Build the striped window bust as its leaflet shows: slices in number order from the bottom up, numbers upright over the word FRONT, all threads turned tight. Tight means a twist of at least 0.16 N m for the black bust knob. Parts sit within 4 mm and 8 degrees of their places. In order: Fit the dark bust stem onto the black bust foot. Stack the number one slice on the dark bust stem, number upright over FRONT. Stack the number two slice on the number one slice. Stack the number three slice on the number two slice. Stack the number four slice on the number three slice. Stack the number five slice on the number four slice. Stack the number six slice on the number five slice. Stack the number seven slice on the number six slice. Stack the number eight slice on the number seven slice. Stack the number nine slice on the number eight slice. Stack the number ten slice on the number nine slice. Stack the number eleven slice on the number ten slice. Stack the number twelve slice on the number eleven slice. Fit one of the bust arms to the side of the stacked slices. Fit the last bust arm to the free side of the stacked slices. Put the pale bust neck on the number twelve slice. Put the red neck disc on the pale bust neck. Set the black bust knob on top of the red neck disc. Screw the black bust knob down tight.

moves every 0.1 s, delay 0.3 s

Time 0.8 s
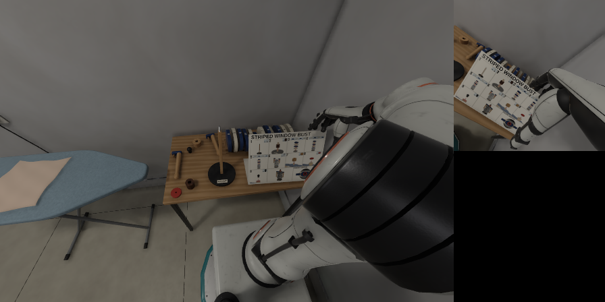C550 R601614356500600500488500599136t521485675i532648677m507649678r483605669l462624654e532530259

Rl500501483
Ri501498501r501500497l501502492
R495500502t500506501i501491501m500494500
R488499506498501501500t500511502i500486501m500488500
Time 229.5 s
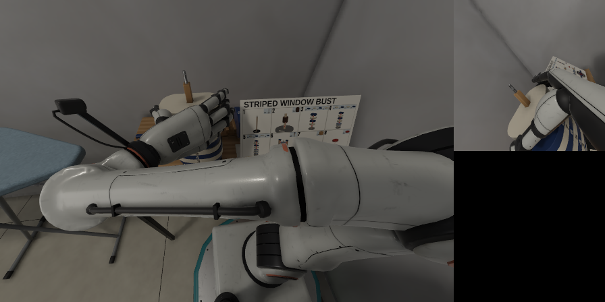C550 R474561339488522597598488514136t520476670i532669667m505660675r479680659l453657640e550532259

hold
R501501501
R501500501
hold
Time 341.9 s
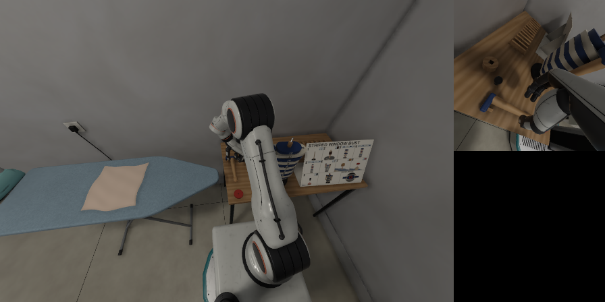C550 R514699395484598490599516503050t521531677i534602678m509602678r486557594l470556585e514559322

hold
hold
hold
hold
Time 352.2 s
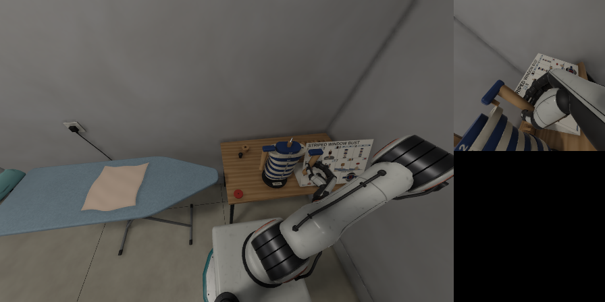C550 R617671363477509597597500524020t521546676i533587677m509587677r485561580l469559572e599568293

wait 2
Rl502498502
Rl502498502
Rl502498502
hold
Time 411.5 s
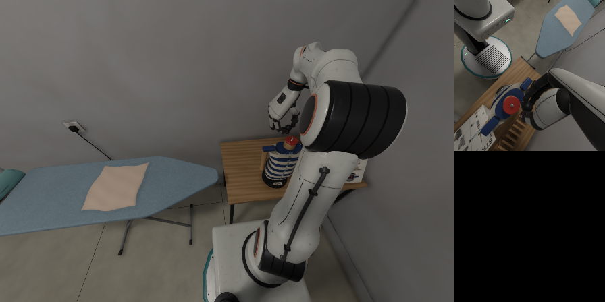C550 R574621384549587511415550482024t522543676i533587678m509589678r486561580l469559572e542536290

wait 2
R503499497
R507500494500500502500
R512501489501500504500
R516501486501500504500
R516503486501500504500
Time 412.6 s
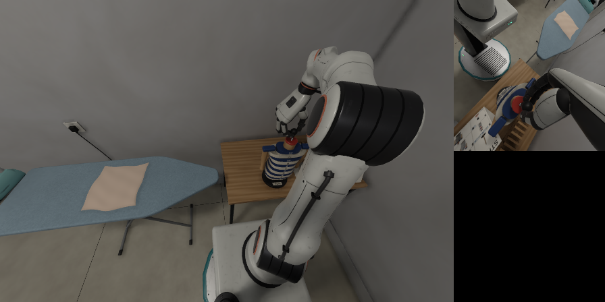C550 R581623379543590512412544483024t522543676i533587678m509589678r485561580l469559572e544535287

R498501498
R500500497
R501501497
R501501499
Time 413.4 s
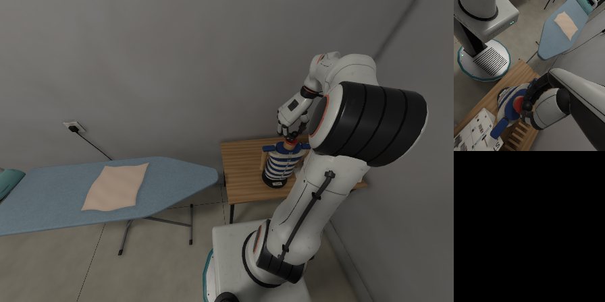C550 R582626378542590512412543482024t522543676i534587678m509589678r485561580l469559572e545535287

R500501498
R500500498
hold
Rt501507498i499496499
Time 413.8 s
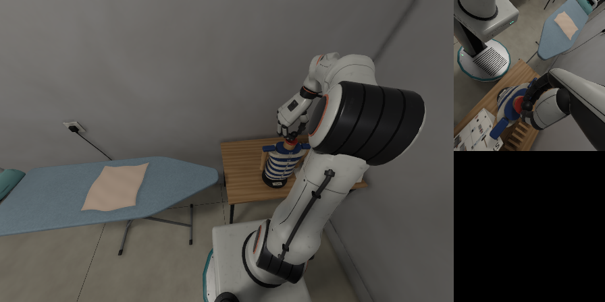C550 R582626378542590512412543482024t522543676i534587678m509589678r485561580l469559572e545535287

Rt501509498m500495498
R500500498500501500500r500501499
R500500499500508500500
R500499500500516500500
R500499502500529500500
R500500503501542500500
R500500504501547500500
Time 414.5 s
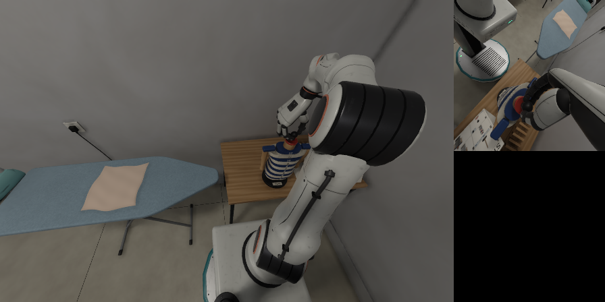C550 R582626378542590510411543487024t521543676i533586677m509589678r485561579l469559572e545535287

R501499504501546500500
R502500503501545500500
R503500503502546499500
R504499502502546499500
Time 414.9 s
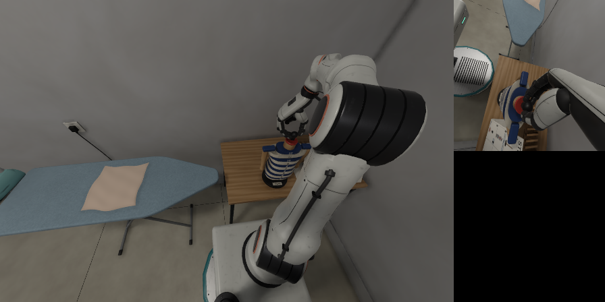C550 R582626379541590485417544536024t521543676i533586677m509589678r485561579l469559572e545535287

R504499501501546499500
R505500501501545499500
R505500500501546499500t503508498i500495499
R505499499501546499500
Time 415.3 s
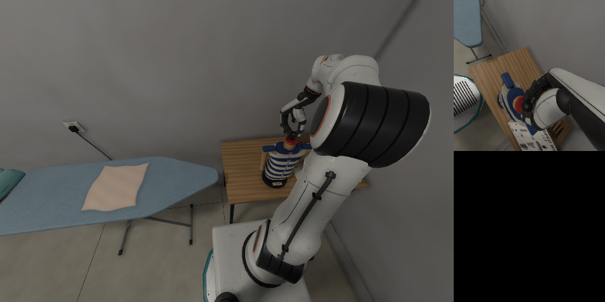C550 R582626379522590462460544580024t521543676i533587678m509589678r485561579l469559572e545535286

R505500499501546499500
R505500498500546499500
R504499497500546499500
R504500496500548499500
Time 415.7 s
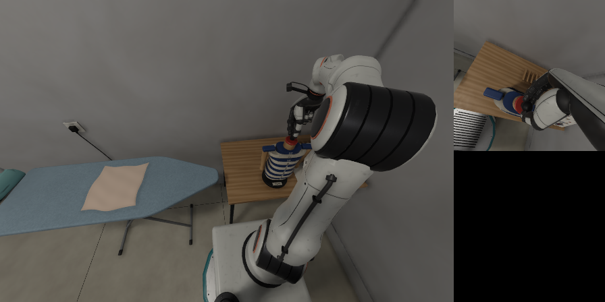C550 R582626380493590456521544587023t521543676i534586678m509589678r485561579l469559572e544534284

R504500495500548499500
R503500494499549500500
R502500494499552500500
R501500493499553500500
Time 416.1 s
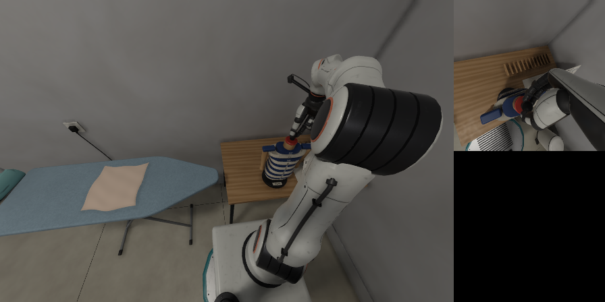C550 R583627380466590472573544552023t522543676i534586678m509589678r485561579l469559572e543534283

R500499493499554500500
R498500493499556501500
R497500494498557501500
R496500494498557501500
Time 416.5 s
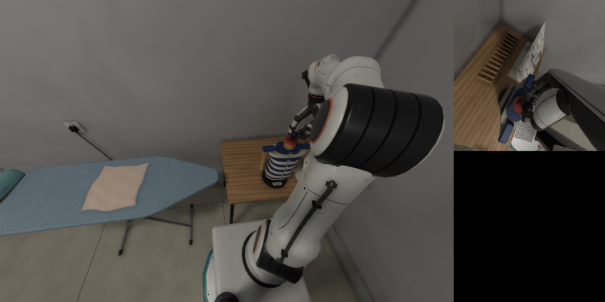C550 R584627379456590505589544486023t522543676i534586678m509589678r485561579l469559572e543533282

R495500495499556501500
R495500496500555501500
R495500497500553502500
R495500499500552502500
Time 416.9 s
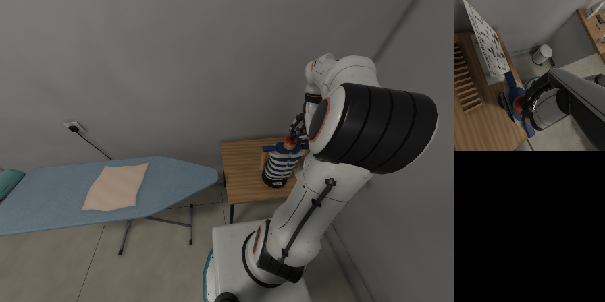C550 R584627378475590536547544424023t522543676i534586678m509589678r485561579l469559572e543534283

R495500500500549502500
R496500500500545501500
R497500500500532501500
R499500499501515501500
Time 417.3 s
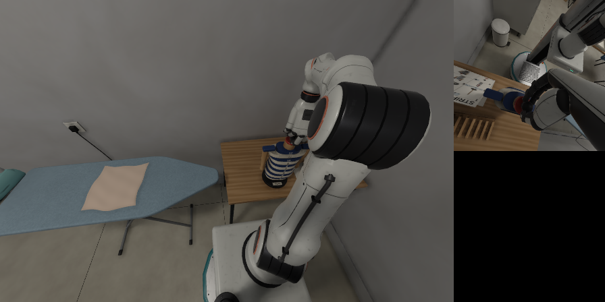C550 R583627378509590543476544413023t522543676i534586678m509589678r485561579l469559572e544534285

hold
hold
hold
Rt501504499i499498499m500497499
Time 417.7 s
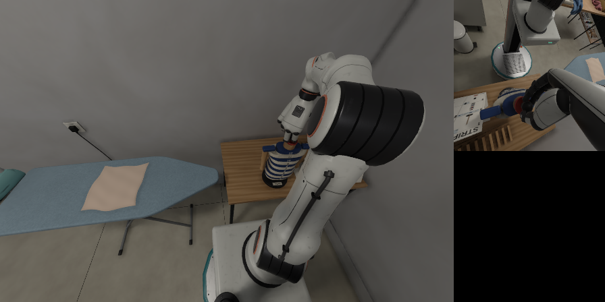C550 R582627378528590534439544434023t522543676i534586678m509589678r485561579l469559572e544535287

Rt499500500i500500501m500499500
Rt500499500i500501500m500501500
Rt500499500i500502500m500502500
Rt501498500i500503500m500503500
R500499500t501497500i500503500m500503500
Rt500494500i500509500m500506500r500497504l501497503
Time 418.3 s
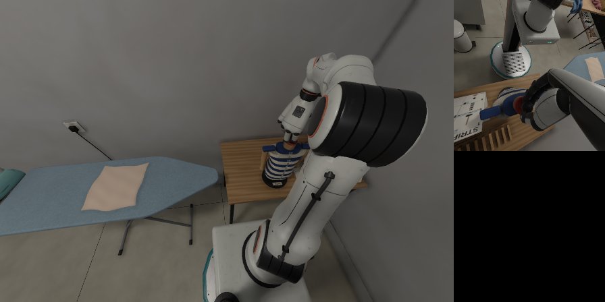C550 R583627378527590534439544434026t521541676i534586678m509590678r485561579l469559572e544535286

Rt500496500r501496505l500498504
Rr500498509l501498508
Rr500499506l501500505
R500499499500496500500l501500503
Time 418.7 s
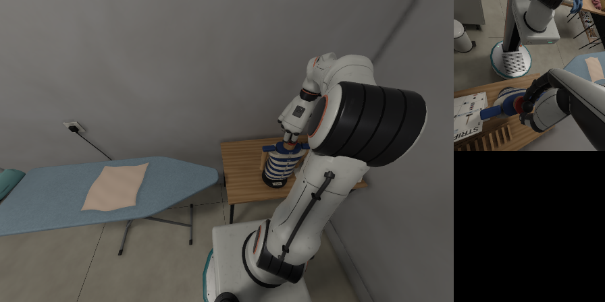C550 R583627378527590534439544434037t522536676i534593678m509595678r486559582l469558574e544535286

R501499498500489500500r500500503l500500502
R503499498500477500500r500500503l500500502
R505500498500463500500r500500503l500500502
R506500499500453500500r500500503l501500502
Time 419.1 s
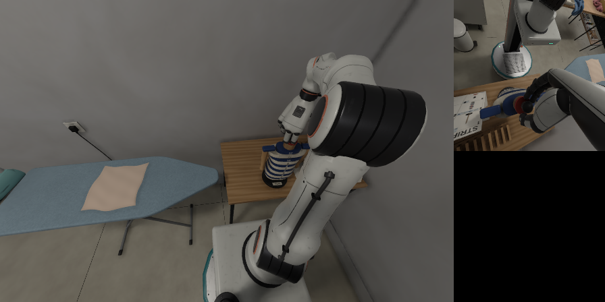C550 R583627378526590536442544431040t522535676i534597678m509597678r486557589l469557580e544535286

R506499500500449499500
R505499501500448499500l501499501
R505499502499447499500l500499501
R505499504499445498500
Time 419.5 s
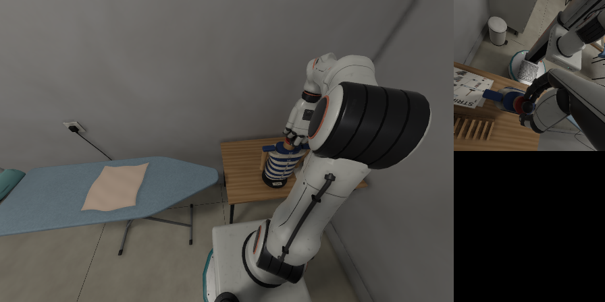C550 R583627378500590544490544411041t522535676i534597678m509597678r486557593l470557583e544534285

R504499505500445498500
R502499505500446499500
R501499506501446499500
R500499506501446499500
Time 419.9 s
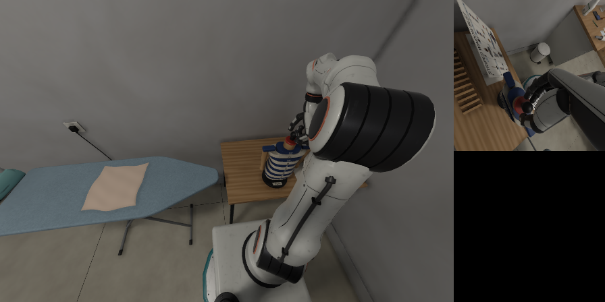C550 R584627379468590530559544432041t522535676i534597678m509597678r486557594l469556584e543534284

R498499505501447499500
R497499505501449499500
R496499505502451499500
R495499504502452500500
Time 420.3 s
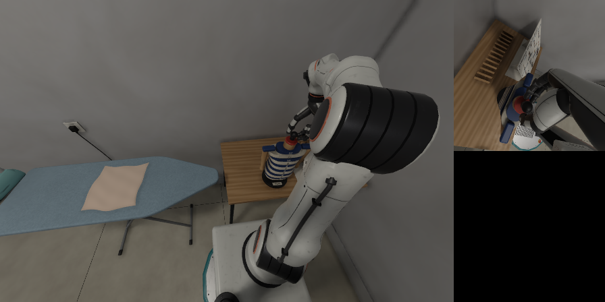C550 R584627379456590496590544498041t522535676i534597678m509597678r486557594l469556584e543534283

R495499502501454500500
R495499501501454500500
R494499501502455500500
R494499500502455500500
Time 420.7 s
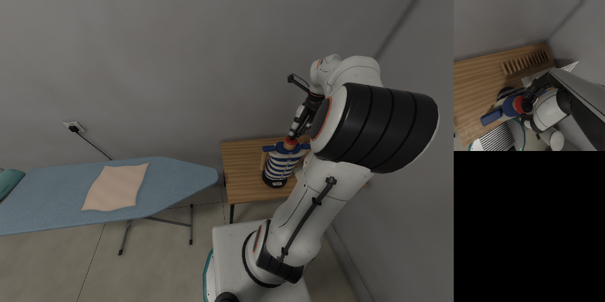C550 R583627380470589466566545561041t522535676i534597678m509597678r486557594l469556584e544534283

R494499499501456501500
R495499498501456501500
R495499497500457501500
R495499496500457501500
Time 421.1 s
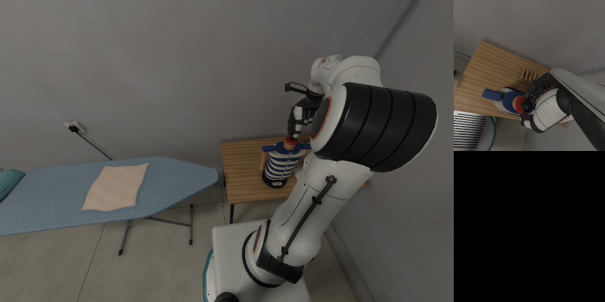C550 R582627379499590456511544589041t522535676i534597678m509597678r486557594l469556584e544534284

R496500496500455501500
R497500495500455501500
R497499494499455501500
R498499494499455501500
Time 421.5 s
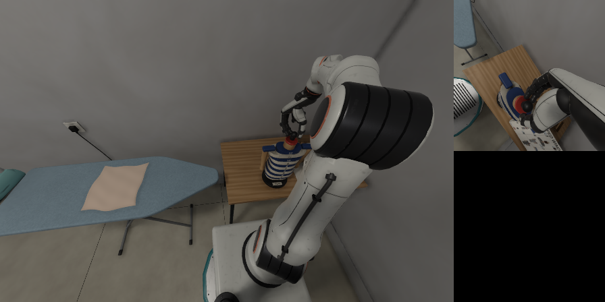C550 R582627379527590465453544576041t522535676i534597678m509597678r486557594l469556584e545534285

R499499494499454501500
R500500494499453500500
R501500494499454500500
R501500495498458500500
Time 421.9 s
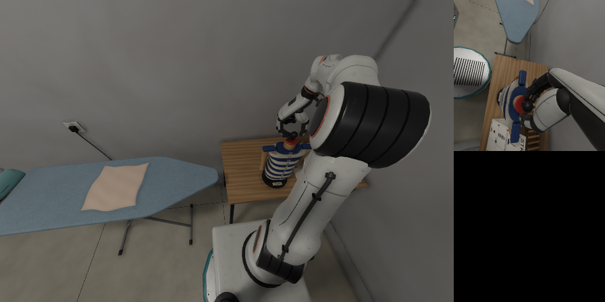C550 R582627378543590491415544528041t522535676i534597678m509597678r486557594l469556584e545535286

R501499496498470500500
R500500498498486500500
hold
hold
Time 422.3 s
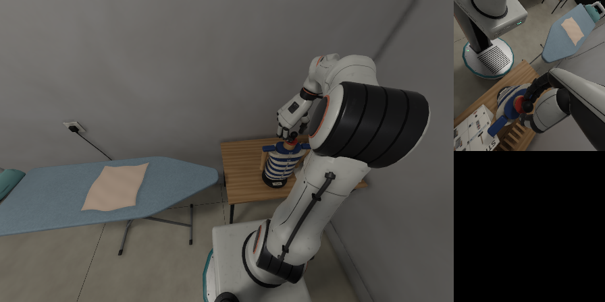C550 R582627378540590520416544469041t522535676i534597678m509597678r486557594l469556584e544535286

hold
hold
hold
R499499499
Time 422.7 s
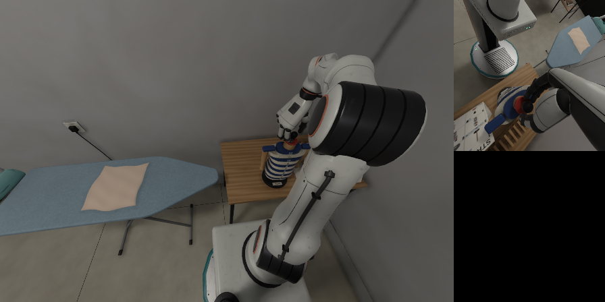C550 R582627378538590521418544463041t522535676i534597678m509597678r486557594l469556584e545535287

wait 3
Rt500504500i500495500m500494499
Rt500510500i500490500
Ri500495500m500495500
Rt499503500i500495500m500496500
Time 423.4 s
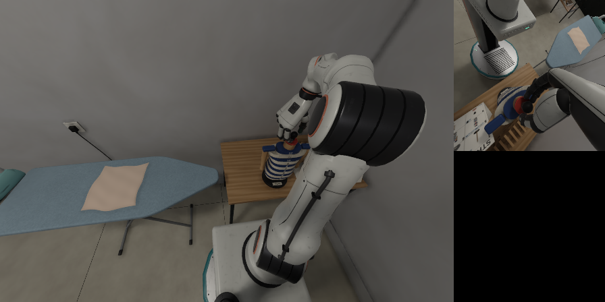C550 R582627378538590521418544463040t522535676i534597678m509597678r486557594l469556584e545535287

Rt500497500m500496500
Rt500502499m500500499r500500499
Rt501508498i499498499m500499499r500500496l501500497
Rt500506499i499499499l501501496
Rt500503500r500500496
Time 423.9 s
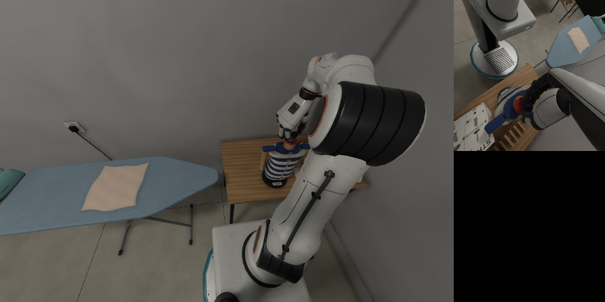C550 R582627378538590521418544463027t522541677i534587678m509590678r486557594l469556584e545535287

Rt500503499r500500496l501501496
R499499499500503500500t500505499i500498500m500498499r500500496
R499499500500509500500r500501496l500501497
R498500501501520500500t500506499m499497499r500501496l500501497
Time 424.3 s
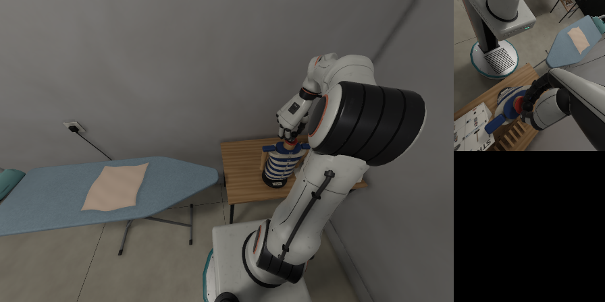C550 R582627378538590521418544463025t522542676i533587677m509590677r486557589l470557580e545535287

R498500503501535500500i500498499m499496499r500501496l500501497
R498499504501545501500t502507498i499497499r499501496l500501497
R499499504501547501500t502508498l500501497
R500499504501546500500t502509498i499497499m500496499r499502498
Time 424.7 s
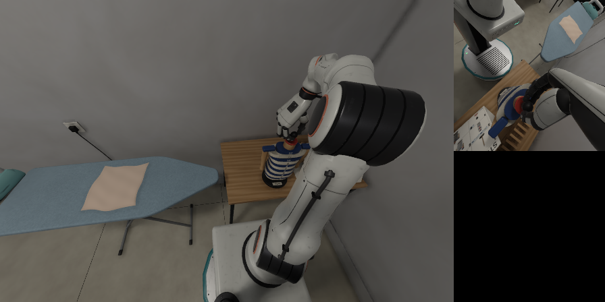C550 R582627378543590512412544483024t520543676i534586678m509590677r486558584l470558576e545535287

R500499504502546500500
R501499504502546500500r500502499
R502499503502545500500
R503499503502544500500
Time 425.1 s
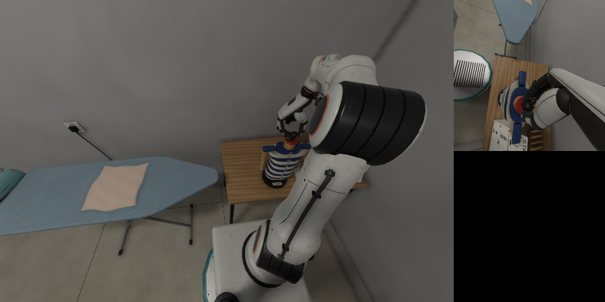C550 R581627378539590480422544544023t521543676i533586677m508590677r486559580l469559573e545535287

R504499502501544499500
R504499501501544499500
R505499500501543499500
R505499499501543499500
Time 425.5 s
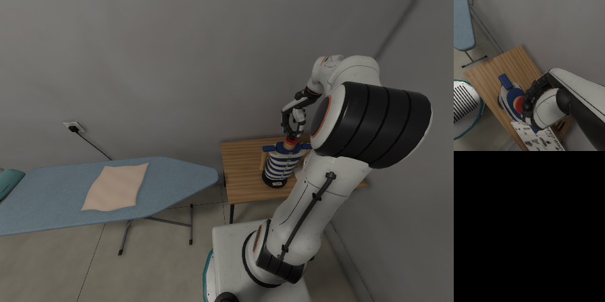C550 R581627379518590460468544584023t521544676i533586677m508590677r486561580l469559572e545535286

R505499499501545499500
R505499498500545499500
R505500497500546499500
R504500496500547499500
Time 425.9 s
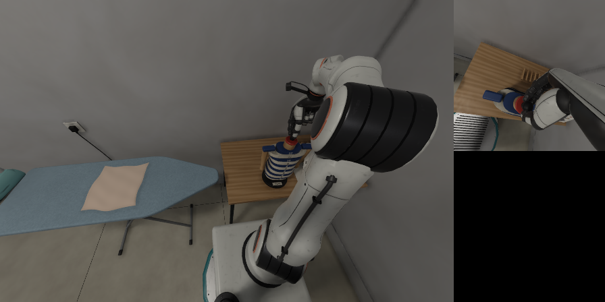C550 R582627380489590457527544586023t521544676i533587677m509590678r486561580l469559572e544534284

R504499495499548499500
R503500494499550500500
R502500493499551500500
R501500493499551500500
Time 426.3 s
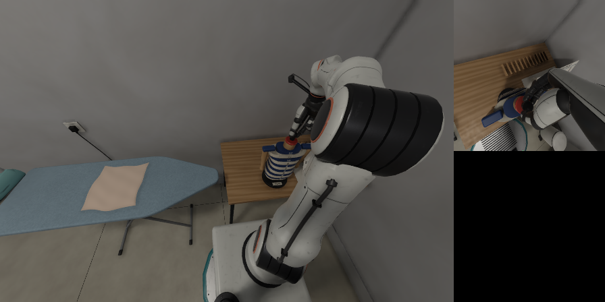C550 R583627380464590475577544547023t521544676i533587677m509590678r486561580l469559572e543533282

R500500493498552500500t500507498
R499500492498553501500
R498500493499554501500
R496500493499554501500
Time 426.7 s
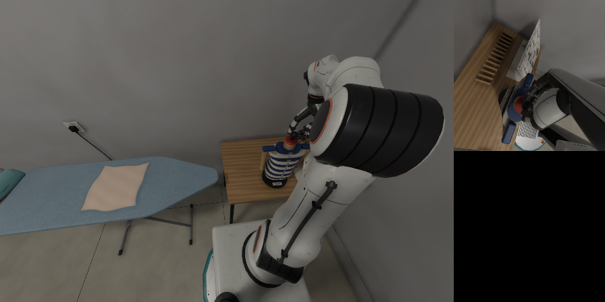C550 R583627379457590508587544479023t522544676i533587678m509590677r486561580l469559572e543533282

R495499494499554501500
R494500495499553502500
R494500496500551502500
R494499497500551502500
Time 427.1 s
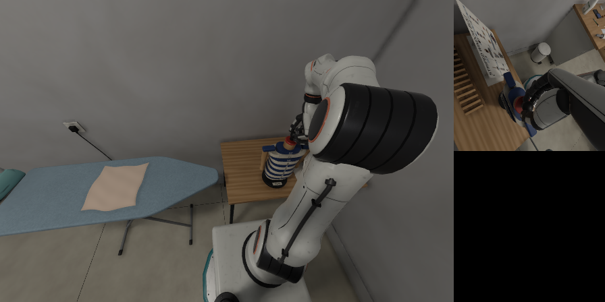C550 R583627379477590538543544421023t522544676i533587677m509590677r486561580l469559572e543534283

R494499498500550502500
R494500499500544501500t499508498
R495499500500537501500
R497499500501522501500
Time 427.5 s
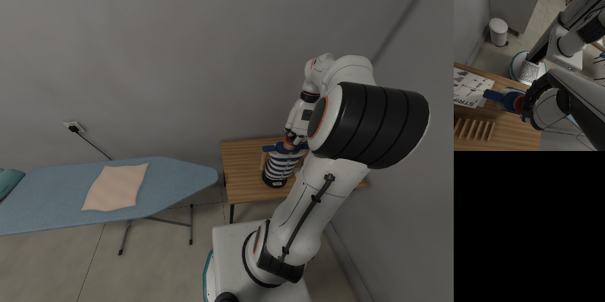C550 R583627378510590543474544414023t522543676i533586677m509590677r486561580l469559572e543534285

hold
R500499498501500501500
hold
R499499499t500507499i500498500m500497499
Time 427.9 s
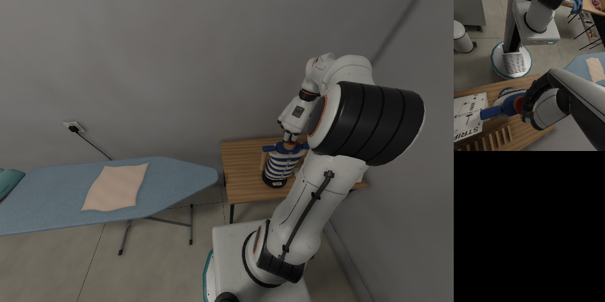C550 R582627378528590534439544434023t521543676i533586677m509589677r486561580l469559572e544535287

Rt500502500i500499500m500499500
Rt500499500i500501500m500501500
Ri500502500m500501500
Rt500499500i500502500m500502500
Rt500498500i500503500m500503500
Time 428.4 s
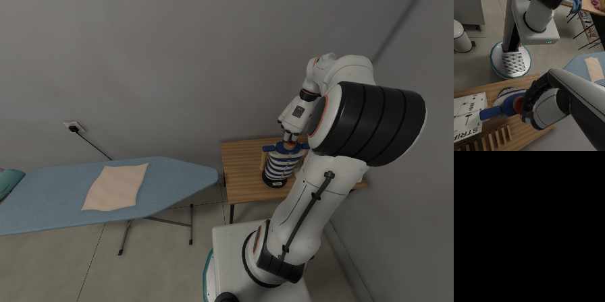C550 R582627378527590534439543434025t521542677i534586678m509590678r486561580l469559572e544535287

Rt500495500i500507500m500506500r500499502l500499502
Rt500495499i500507500r500498506
Rt500497500i500506500r500498505l501497507
Rr500498509l501499505
R501500499500499500500m500501500r500499507l500499503
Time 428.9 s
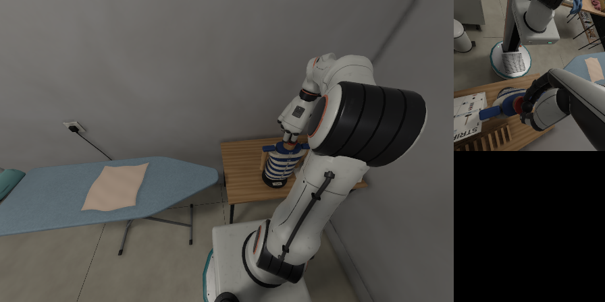C550 R582627378527590534439543434032t521539677i534591678m509593677r486560580l469559573e544535287

R501500499500493500500r500499506l500500502
R502499498500485500500r500500503l500500502
R503499498500470500500r500500502l501500502
R505499498500456499500l501500502
